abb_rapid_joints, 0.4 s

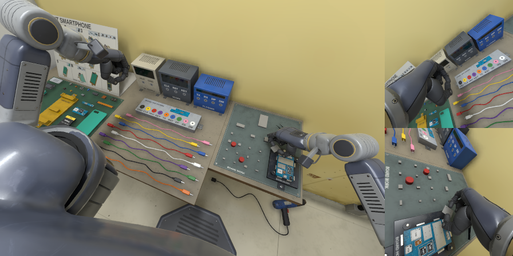R joints 65 53 -83 103 66 -66 -20, 470 -170 27, 2 1 -100, 64 77 3, 9, tips 18 29 107, 18 62 108, 6 45 64, -10 42 58, -22 42 52. L joints 88 73 -49 113 77 -98 13, 390 393 236, 0 0 -100, -100 0 0, 0, tips 15 -42 104, 20 -51 106, 7 -44 65, -10 -42 58, -22 -41 53. Torso joints 519. Base. Camera 99 27 566, 52 21 -83, 37 -93 0
T_ROB_R: MoveAbsJ [65.1,52.6,-83.2,102.6,66.4,-66.3,-20.4], vmax, fine, tool0;
T_ROB_R: g_MoveTo 9.0;
T_ROB_R: Set_thumb [17.9,29.2,107.4];
T_ROB_R: Set_index [18.4,61.9,108.5];
T_ROB_R: Set_middle [6.2,44.6,64.4];
T_ROB_R: Set_ring [-10.3,42.1,57.6];
T_ROB_R: Set_little [-21.5,41.6,52.0];
T_ROB_L: MoveAbsJ [87.9,72.6,-49.0,113.1,77.1,-97.9,12.6], vmax, fine, tool0;
T_ROB_L: g_MoveTo 0.0;
T_ROB_L: Set_thumb [15.4,-42.0,103.7];
T_ROB_L: Set_index [19.7,-51.0,105.8];
T_ROB_L: Set_middle [6.8,-44.2,65.2];
T_ROB_L: Set_ring [-10.3,-42.2,57.8];
T_ROB_L: Set_little [-21.9,-40.8,52.7];
Set_torso [518.9];
Set_base [0.0,0.0,0.0];

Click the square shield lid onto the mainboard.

T_ROB_R: MoveAbsJ [71.6,56.6,-82.6,96.6,90.8,-81.3,-61.9], vmax, fine, tool0;
T_ROB_R: g_MoveTo 0.0;
T_ROB_R: Set_thumb [18.1,31.2,104.7];
T_ROB_R: Set_index [19.1,56.5,106.2];
T_ROB_R: Set_middle [6.2,44.7,64.4];
T_ROB_R: Set_ring [-10.5,42.3,57.5];
T_ROB_R: Set_little [-20.8,40.9,52.5];
T_ROB_L: MoveAbsJ [87.9,72.6,-49.0,113.1,77.1,-97.9,12.7], vmax, fine, tool0;
T_ROB_L: g_MoveTo 0.1;
T_ROB_L: Set_thumb [17.3,-42.9,102.8];
T_ROB_L: Set_index [20.4,-50.9,105.0];
T_ROB_L: Set_middle [6.8,-45.2,60.5];
T_ROB_L: Set_ring [-10.0,-43.5,54.6];
T_ROB_L: Set_little [-21.9,-42.2,49.6];
Set_base [-0.1,0.0,0.0];
